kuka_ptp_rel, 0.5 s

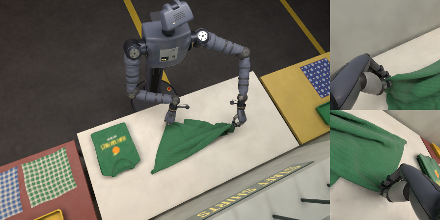R joints 26 11 -65 95 -9 -97 88, 457 -26 34, -1 0 -100, 89 -46 -1, 0, tips 16 40 125, 22 52 126, 4 50 124, -12 46 122, -28 49 109. L joints 67 67 -100 77 132 -4 -22, 620 422 130, 27 -32 -91, -96 -8 -26, 0, tips 15 -35 125, 22 -50 126, 2 -49 126, -13 -47 122, -27 -49 109. Torso joints 802. Base. Camera 865 -364 1584, -31 19 -93, 27 96 11

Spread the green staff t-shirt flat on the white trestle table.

R: PTP_REL {A1 1.03, A2 -0.13, A3 1.25, A4 3.32, A5 0.72, A6 -3.64, A7 -1.89}
